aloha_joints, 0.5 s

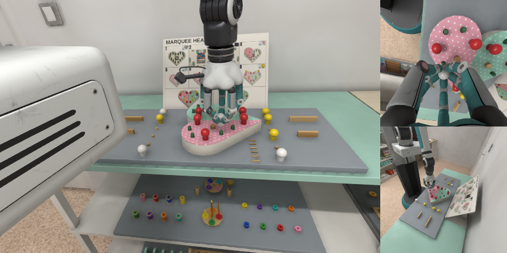R joints 9 38 117 0 25 12, 511 -71 916, 0 0 -100, 93 -36 0, 17, tips 0 -17 146, 16 -5 146, 10 14 146, -10 13 146, -15 -5 146. Torso joints 799. Base. Camera 58 -228 1179, 75 42 -52, 45 -89 -8
[0.155, 0.668, 2.040, -0.008, 0.430, 0.217, 0.11, 0.000, -0.017, 0.146, 0.016, -0.005, 0.146, 0.010, 0.014, 0.146, -0.010, 0.013, 0.146, -0.015, -0.005, 0.146, 0.799, 0.000, 0.000, 0.000]

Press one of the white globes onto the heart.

[0.157, 0.759, 2.010, -0.007, 0.369, 0.215, 0.11, 0.000, 0.010, 0.127, -0.019, 0.005, 0.117, -0.012, -0.016, 0.116, 0.012, -0.016, 0.117, 0.018, 0.007, 0.117, 0.799, 0.000, 0.000, 0.000]
